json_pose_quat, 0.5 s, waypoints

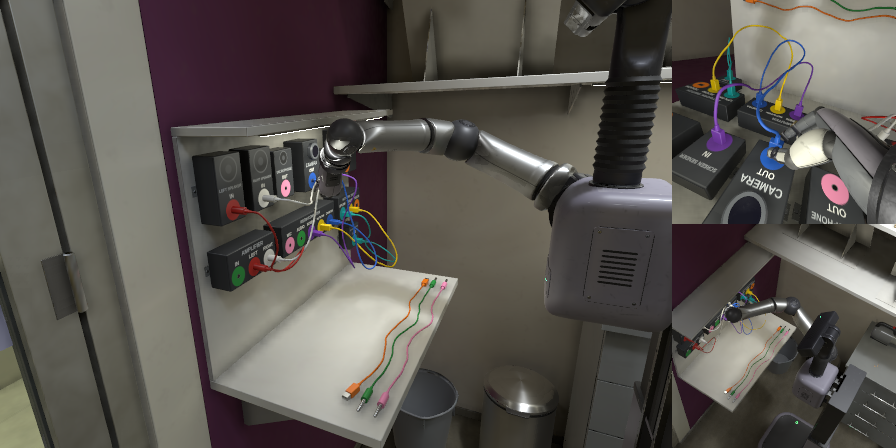R 616 -116 349, 76 -65 -11, -9 6 -99, 0, tips 13 30 105, 13 48 106, 6 37 54, -9 36 48. Base. Camera 168 723 534, 42 -86 -30, -90 -43 -4
{"arm": {"position": [0.616, -0.116, 0.349], "rotation": [0.278, -0.313, 0.675, -0.608], "gripper": 0.000, "thumb": [0.013, 0.030, 0.105], "index": [0.013, 0.048, 0.106], "middle": [0.006, 0.037, 0.054], "ring": [-0.009, 0.036, 0.048]}, "base": [0.000, 0.000, 0.000]}

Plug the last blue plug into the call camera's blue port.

{"arm": {"position": [0.622, -0.116, 0.349], "rotation": [0.278, -0.315, 0.672, -0.610], "thumb": [0.014, 0.044, 0.100], "index": [0.016, 0.034, 0.101], "middle": [0.006, 0.037, 0.053]}}
